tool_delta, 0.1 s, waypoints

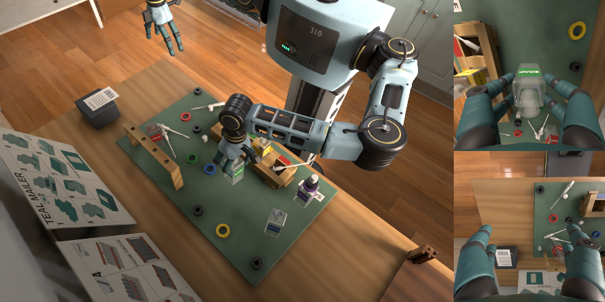R -211 584 854, 0 100 0, 70 0 -71, 112, tips 19 -66 131, 19 66 131, -19 66 131, -19 -66 131. L 25 710 441, 0 100 -1, -76 0 -65, 40, tips 19 28 130, 19 -29 131, -19 -28 131, -19 28 131. Base. Camera 1659, 0 83 56, 100 -1 0

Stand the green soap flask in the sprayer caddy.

R500500500500500500500 L439448499500499498485t500486496i500522493m500522493r500478493 B500500500
